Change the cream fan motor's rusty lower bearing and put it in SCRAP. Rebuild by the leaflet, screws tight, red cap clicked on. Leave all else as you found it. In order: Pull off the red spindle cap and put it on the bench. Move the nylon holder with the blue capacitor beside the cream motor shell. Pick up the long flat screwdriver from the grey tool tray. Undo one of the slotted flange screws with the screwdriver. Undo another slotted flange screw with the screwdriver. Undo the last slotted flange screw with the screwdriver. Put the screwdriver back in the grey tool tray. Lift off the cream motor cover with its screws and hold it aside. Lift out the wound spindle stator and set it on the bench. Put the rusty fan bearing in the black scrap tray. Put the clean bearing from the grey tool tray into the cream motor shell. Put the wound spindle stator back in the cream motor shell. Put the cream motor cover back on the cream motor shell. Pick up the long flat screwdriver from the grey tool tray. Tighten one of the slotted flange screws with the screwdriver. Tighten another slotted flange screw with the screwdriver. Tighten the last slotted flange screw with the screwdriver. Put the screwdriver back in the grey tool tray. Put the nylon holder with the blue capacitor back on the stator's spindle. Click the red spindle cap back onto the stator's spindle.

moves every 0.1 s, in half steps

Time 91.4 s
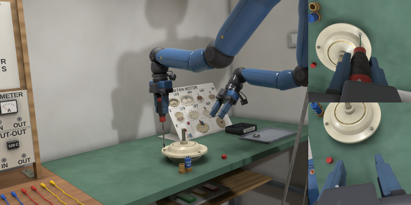C507 R564566615440574469454500589050e645521567 L503553587500600500445500584030e551496523

L500500500500618500500
L500500500500618500500
L500500500499616498500
L500500500499616498500
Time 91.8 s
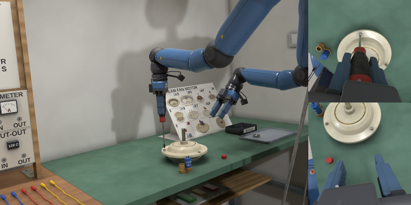C507 R564566615440574469454500589050e645521567 L503553587500600500531500595030e551496523

L500500500500616500500
L500502500500618500500
L500502500500618500500
L500500500500608500500
